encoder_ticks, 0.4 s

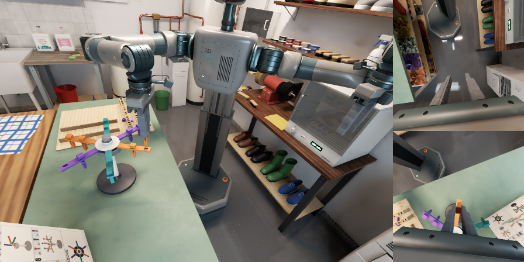R joints 91 28 -82 97 92 -98 144, 612 -107 1183, 0 0 -100, 96 28 0, 17. L joints 107 93 -79 119 -77 115 -106, 362 553 1272, -1 0 -100, -70 71 1, 44. Torso joints 862. Base. Camera 1033 218 1595, -76 -24 -60, -37 92 10
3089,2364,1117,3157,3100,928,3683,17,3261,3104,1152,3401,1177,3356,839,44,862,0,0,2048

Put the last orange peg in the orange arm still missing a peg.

3073,2364,1110,3152,3088,936,3681,9,3261,3104,1153,3401,1177,3356,840,44,862,0,0,2048
